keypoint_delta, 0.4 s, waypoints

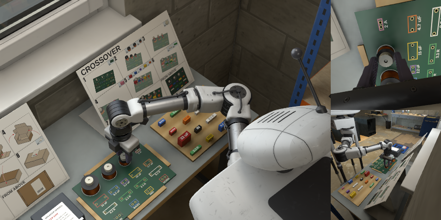R -135 1368 921, 0 100 1, 75 0 -66, 34. Base. Camera 2180, 0 77 63, 100 0 0

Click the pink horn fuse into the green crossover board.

R522478512506500493493500503 B500500500
